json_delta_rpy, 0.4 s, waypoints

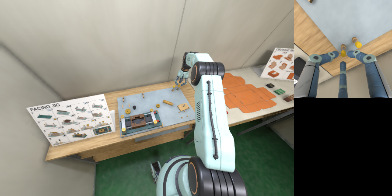R 611 -260 103, 1 -1 -100, 90 44 0, 27, tips 0 -22 147, 19 11 147, -18 11 147. Base. Camera 44 192 734, 59 -15 -79, -24 -97 0

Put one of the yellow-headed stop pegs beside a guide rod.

{"arm": {"position": {"x": 1.1, "y": 1.0, "z": -22.3}, "thumb": {"thumb_x": 0.0, "thumb_y": -0.1, "thumb_z": -0.4}, "index": {"index_x": 0.1, "index_y": 0.1, "index_z": 0.0}, "middle": {"middle_x": -0.2, "middle_y": -0.5, "middle_z": -0.2}}, "base": {"forward": -0.1, "left": 0.1, "turn_left": 0.0}}
